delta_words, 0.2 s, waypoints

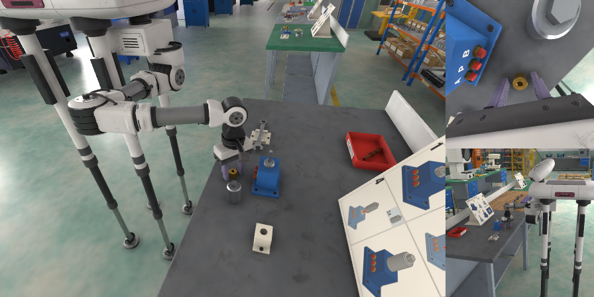R 21 506 523, 0 100 0, -86 0 -50, 46. Base. Camera 520, -2 61 79, 100 3 0

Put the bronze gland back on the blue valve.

R right 0 close 40 B500500500
